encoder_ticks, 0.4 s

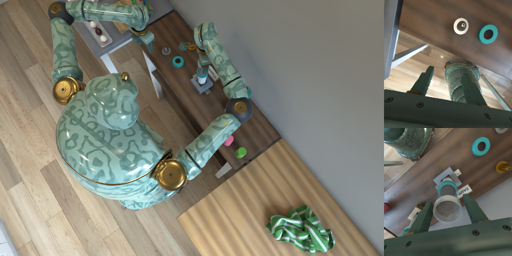R joints 111 14 -86 80 -123 121 65, 531 -37 198, 0 0 -100, 65 76 0, 60. L joints 114 53 -97 113 134 -110 90, 463 242 149, 0 1 -100, -9 -100 -1, 56. Torso joints 267. Base. Camera 56 -340 1203, 21 16 -96, 62 -79 0
3310,2204,1068,2953,650,3424,2793,60,3348,2653,943,3335,3576,794,3074,56,267,0,0,2048

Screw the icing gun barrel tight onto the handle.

3341,2206,1020,2956,716,3369,2241,60,3345,2653,942,3334,3574,795,3073,56,268,0,0,2048
